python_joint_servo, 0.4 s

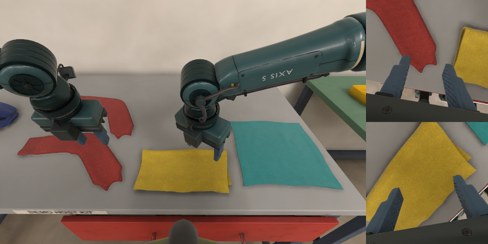R joints 113 18 -111 111 -85 77 -54, 407 -52 291, 18 -12 -98, -61 -80 -1, 70. L joints 128 56 -121 128 92 -73 69, 401 215 328, 26 0 -96, 0 -100 0, 45. Torso joints 325. Base. Head 0 41. Camera 114 0 636, 75 0 -66, 0 -100 0
right.servo_j([1.975, 0.321, -1.932, 1.938, -1.476, 1.352, -0.938])
right.gripper.move(0.070)
left.servo_j([2.227, 0.973, -2.113, 2.242, 1.611, -1.268, 1.200])
left.gripper.move(0.045)
torso.move(0.325)
base.move(0.000, 0.000, 0.000)
head.move(0.002, 0.720)

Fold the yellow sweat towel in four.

right.servo_j([1.923, 0.182, -1.919, 1.762, -1.393, 1.333, -0.726])
left.servo_j([2.241, 1.045, -2.118, 2.123, 1.722, -1.348, 0.990])
